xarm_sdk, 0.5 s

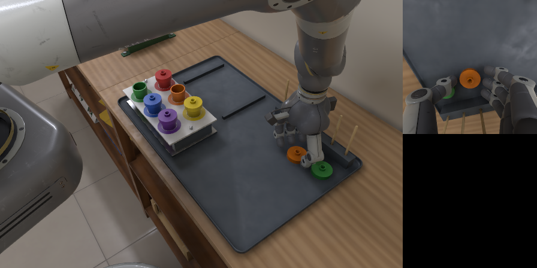R 608 -220 34, -1 0 -100, 59 81 -1, 57, tips 0 -41 176, 30 39 178, 0 39 178, -30 39 178. Camera 50 -412 690, 50 47 -73, 63 -77 -6
arm.set_servo_cartesian([607.7, -220.4, 33.8, -179.7, -0.2, 143.8])
arm.set_gripper_position(318)
arm.move_thumb(0.0, -41.1, 175.6)
arm.move_index(30.3, 39.2, 178.0)
arm.move_middle(0.0, 39.2, 178.0)
arm.move_ring(-30.3, 38.7, 177.6)

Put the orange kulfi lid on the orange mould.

arm.set_servo_cartesian([606.8, -220.3, 25.7, -179.7, 0.0, 143.8])
arm.set_gripper_position(295)
arm.move_thumb(0.0, -37.1, 175.6)
arm.move_index(30.3, 35.0, 177.8)
arm.move_middle(0.0, 35.0, 177.8)
arm.move_ring(-30.3, 35.6, 177.6)
